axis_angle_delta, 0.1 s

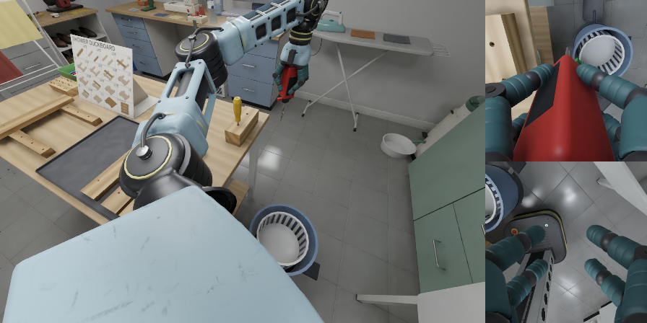R 390 -317 152, 0 0 -100, -19 -98 0, 36, tips 19 -26 131, 19 26 131, -19 26 131, -19 -26 131. L 510 486 240, -2 2 -100, 48 -88 -3, 17, tips 19 16 129, 19 -17 130, -19 -18 130, -19 17 130. Base. Head 60 52. Camera 91 67 553, 31 54 -78, 87 -50 0

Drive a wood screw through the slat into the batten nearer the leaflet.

right position: 0.1 0.0 -0.1; gripper: 3.6; index: 0.0 0.0 0.0; middle: 0.0 0.0 0.0; ring: 0.0 -0.1 0.0
left position: 0.1 0.0 0.0; rotation: 0.36 0.63 -0.69 0.1; gripper: 0.3; thumb: -0.2 -3.0 -1.7; index: 0.1 4.6 -3.7; middle: 0.1 4.6 -3.7; ring: 0.1 -4.5 -3.6
base: -0.5 -0.1 0.1
